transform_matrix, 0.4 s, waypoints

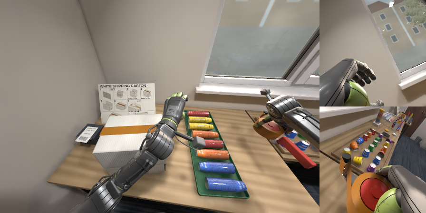R 438 -606 190, 25 -5 -97, -11 -99 2, 96, tips 16 -8 123, 22 111 122, 5 108 125, -12 104 122, -28 101 104. L 463 -148 333, 68 -49 -54, -56 12 -82, 45, tips 15 -17 124, 21 -77 125, 4 -77 125, -13 -78 122, -27 -80 109. Base. Head -5 38. Camera 107 -13 618, 79 -6 -61, -8 -100 0
right matrix: 0.963 -0.105 0.246 0.438 -0.097 -0.994 -0.046 -0.606 0.250 0.021 -0.968 0.190; gripper: 0.096; thumb: 0.016 -0.008 0.123; index: 0.022 0.111 0.122; middle: 0.005 0.108 0.125; ring: -0.012 0.104 0.122; little: -0.028 0.101 0.104
left matrix: -0.470 -0.565 0.678 0.463 -0.861 0.124 -0.494 -0.148 0.195 -0.816 -0.544 0.333; gripper: 0.045; thumb: 0.015 -0.017 0.124; index: 0.021 -0.077 0.125; middle: 0.004 -0.077 0.125; ring: -0.013 -0.078 0.122; little: -0.027 -0.080 0.109
base: 0.000 0.000 0.000
head: -0.082 0.659

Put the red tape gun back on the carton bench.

right matrix: 0.964 -0.105 0.243 0.438 -0.097 -0.994 -0.047 -0.606 0.247 0.022 -0.969 0.159; gripper: 0.088; thumb: 0.013 0.013 0.124; index: 0.020 0.074 0.128; middle: 0.004 0.093 0.126; ring: -0.010 0.095 0.125; little: -0.028 0.101 0.105
left matrix: -0.548 -0.700 0.459 0.475 -0.756 0.179 -0.629 -0.003 0.358 -0.692 -0.627 0.321; gripper: 0.046; middle: 0.004 -0.078 0.125
head: -0.083 0.659
